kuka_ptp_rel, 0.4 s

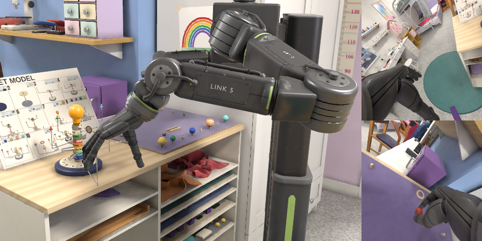R joints -8 66 0 98 33 -65 62, 448 -544 109, 0 0 -100, 69 -73 0, 5, tips 13 27 104, 13 52 105, 5 38 52, -9 35 47, -18 35 43. L joints 115 134 -113 134 66 -62 14, 286 470 217, 0 0 -100, -99 -17 0, 81, tips 13 10 103, 18 -89 104, 3 -90 105, -11 -90 102, -24 -88 86. Torso joints 810. Base. Camera 57 1223 525, 13 -95 -27, -99 -14 2

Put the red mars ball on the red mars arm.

R: PTP_REL {A1 14.76, A2 -4.75, A3 -10.86, A4 5.68, A5 -0.74, A6 -6.41, A7 -6.09}
R: GRIP(0.0)
L: PTP_REL {A1 0.00, A2 0.03, A3 -0.10, A4 -0.02, A5 -0.07, A6 0.07, A7 -0.01}
